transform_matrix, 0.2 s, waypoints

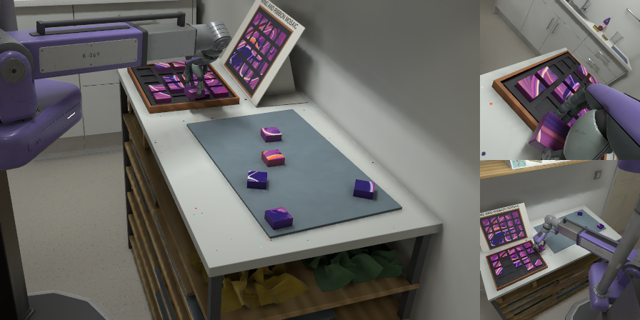R 317 570 83, 0 -1 -100, -73 68 -1, 45, tips 15 16 122, 24 76 123, 6 76 123, -8 28 65, -17 31 57. Base. Camera 893 -1068 827, -21 84 -50, 96 27 5
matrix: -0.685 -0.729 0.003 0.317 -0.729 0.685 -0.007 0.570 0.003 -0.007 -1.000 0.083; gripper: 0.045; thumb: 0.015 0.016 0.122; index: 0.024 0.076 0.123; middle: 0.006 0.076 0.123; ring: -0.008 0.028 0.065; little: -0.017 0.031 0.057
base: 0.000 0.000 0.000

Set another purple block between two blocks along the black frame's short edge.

matrix: -0.768 -0.640 -0.004 0.279 -0.640 0.768 0.003 0.597 0.001 0.004 -1.000 0.076; gripper: 0.030; thumb: 0.017 0.039 0.117; index: 0.023 0.065 0.121; middle: 0.006 0.064 0.120; ring: -0.008 0.028 0.063; little: -0.016 0.031 0.057
